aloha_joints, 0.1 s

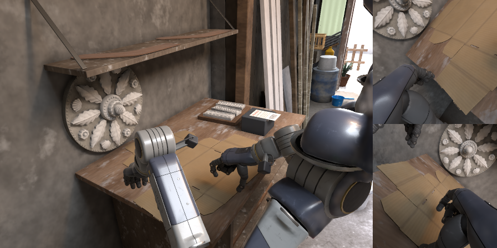R joints -5 45 -73 117 -6 -108 65, 375 85 52, 27 7 -96, 93 23 28, 45, tips 15 3 124, 15 82 115, 6 44 75, -10 40 66, -22 39 60. L joints 68 58 -56 110 61 -93 5, 469 297 93, -1 0 -100, -96 28 1, 96, tips 15 12 123, 21 -106 124, 4 -106 125, -13 -107 122, -28 -104 102. Torso joints 504. Base. Camera -6 631 559, 63 -65 -42, -73 -68 -6
[1.179, 1.016, -0.970, 1.912, 1.057, -1.615, 0.092, 1.00, 0.015, 0.012, 0.123, 0.021, -0.106, 0.124, 0.004, -0.106, 0.125, -0.013, -0.107, 0.122, -0.028, -0.104, 0.102, -0.086, 0.786, -1.266, 2.036, -0.097, -1.878, 1.132, 0.47, 0.015, 0.003, 0.124, 0.015, 0.082, 0.115, 0.006, 0.044, 0.075, -0.010, 0.040, 0.066, -0.022, 0.039, 0.060, 0.504, 0.000, 0.000, 0.000]

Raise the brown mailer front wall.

[1.091, 1.021, -1.008, 1.853, 1.085, -1.546, 0.013, 1.00, 0.015, 0.012, 0.123, 0.021, -0.106, 0.124, 0.004, -0.106, 0.125, -0.013, -0.107, 0.122, -0.028, -0.104, 0.102, -0.088, 0.782, -1.253, 2.021, -0.070, -1.871, 1.124, 0.36, 0.016, 0.014, 0.110, 0.015, 0.081, 0.111, 0.007, 0.043, 0.074, -0.010, 0.040, 0.066, -0.021, 0.039, 0.060, 0.504, 0.000, 0.000, 0.000]
